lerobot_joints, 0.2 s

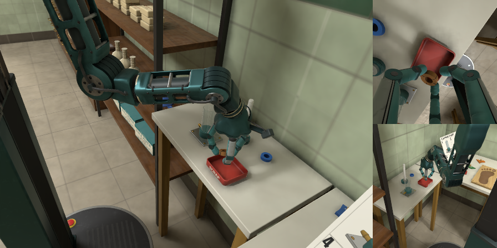R joints 31 8 94 25 -71 140, 446 -167 68, 0 0 -100, -99 -14 0, 33, tips 0 -27 152, 17 10 151, -23 13 152. Torso joints 796. Base. Camera 138 -617 558, 30 75 -60, 94 -33 6
{"j1.pos": 30.8, "j2.pos": 8.0, "j3.pos": 94.4, "j4.pos": 25.2, "j5.pos": -71.3, "j6.pos": 139.8, "grip.pos": 22, "thumb_x.pos": 0.0, "thumb_y.pos": -27.2, "thumb_z.pos": 152.2, "index_x.pos": 17.3, "index_y.pos": 10.0, "index_z.pos": 150.5, "middle_x.pos": -23.1, "middle_y.pos": 13.3, "middle_z.pos": 151.9, "t1.pos": 795.5, "forward.pos": 0.0, "left.pos": 0.0, "turn_left.pos": 0.0}

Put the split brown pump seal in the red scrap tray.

{"j1.pos": 30.8, "j2.pos": 7.7, "j3.pos": 93.7, "j4.pos": 25.4, "j5.pos": -70.2, "j6.pos": 139.3, "grip.pos": 12, "thumb_x.pos": 0.0, "thumb_y.pos": -23.0, "thumb_z.pos": 150.5, "index_x.pos": 16.8, "index_y.pos": 10.2, "index_z.pos": 150.4, "middle_x.pos": -18.0, "middle_y.pos": 10.4, "middle_z.pos": 150.2, "t1.pos": 795.5, "forward.pos": -0.2, "left.pos": 0.0, "turn_left.pos": 0.0}
